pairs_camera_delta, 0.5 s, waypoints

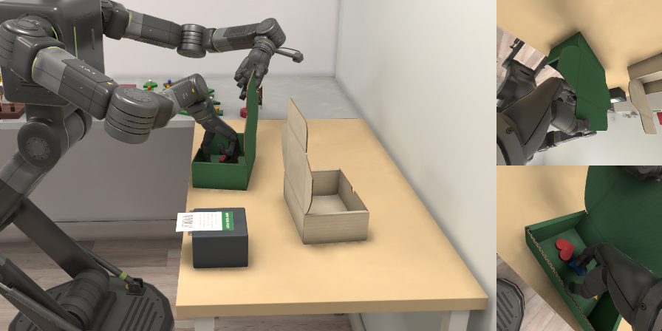R -82 -14 1578, -15 92 36, 94 2 35, 37, tips 15 21 125, 24 72 125, 7 73 125, -10 40 66, -21 39 60. L 12 -216 1563, -12 40 -91, 44 -80 -41, 45, tips 15 -17 124, 24 -77 125, 6 -77 125, -10 -40 67, -22 -39 60. Base. Camera 1455, 1 -92 -40

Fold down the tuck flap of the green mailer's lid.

R: position x=-3 y=+7 z=+2 rotation rx=-0.5 ry=-0.3 rz=+1.0 grip=+6 thumb thumb_x=+0 thumb_y=+0 thumb_z=+0 index index_x=+1 index_y=+8 index_z=+1 middle middle_x=+0 middle_y=+2 middle_z=+1 little little_x=+0 little_y=+0 little_z=+0 | L: position x=-9 y=+2 z=+4 rotation rx=-2.3 ry=+7.7 rz=-17.8 grip=+1 thumb thumb_x=+0 thumb_y=+0 thumb_z=+0 index index_x=+0 index_y=-1 index_z=+0 middle middle_x=+0 middle_y=+0 middle_z=+0 ring ring_x=+0 ring_y=+1 ring_z=-1 little little_x=+0 little_y=+0 little_z=+0 | base forward=+0 left=+0 turn_left=+0.0
